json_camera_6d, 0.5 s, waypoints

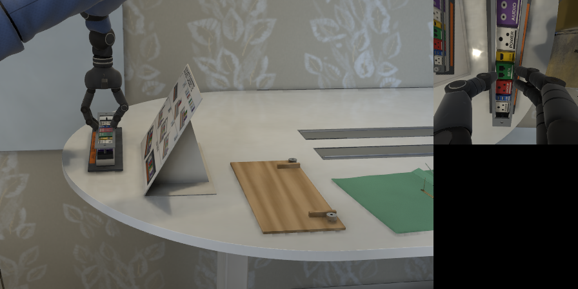R -348 -70 1991, -3 94 33, -99 2 -15, 34, tips 0 -28 177, 15 28 178, -15 28 178. Base. Camera 1728, 2 -95 -32
{"arm": {"position": [-0.348, -0.070, 1.991], "rotation": [0.145, 0.331, -0.932, -0.989, 0.023, -0.146], "gripper": 0.034, "thumb": [0.000, -0.028, 0.177], "index": [0.015, 0.028, 0.178], "middle": [-0.015, 0.028, 0.178]}, "base": [0.000, 0.000, 0.000]}

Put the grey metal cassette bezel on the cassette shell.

{"arm": {"position": [-0.348, -0.060, 1.994], "rotation": [0.145, 0.335, -0.931, -0.989, 0.018, -0.148], "gripper": 0.019, "thumb": [0.000, -0.018, 0.174], "index": [0.015, 0.019, 0.176], "middle": [-0.015, 0.021, 0.176]}, "base": [0.000, 0.000, 0.000]}
